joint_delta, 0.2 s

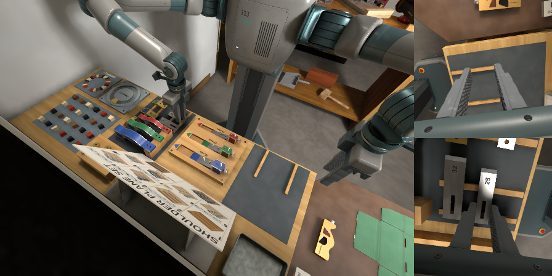R joints 102 36 -120 131 -98 67 6, 439 -161 20, 0 0 -100, -100 2 0, 23. L joints 110 70 -103 118 -82 92 -44, 492 407 169, 0 0 -100, 100 -2 0, 40. Torso joints 729. Base. Camera 870 211 649, -51 -28 -81, -51 86 3

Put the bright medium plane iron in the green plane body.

R505501506500509500497477 B500500500
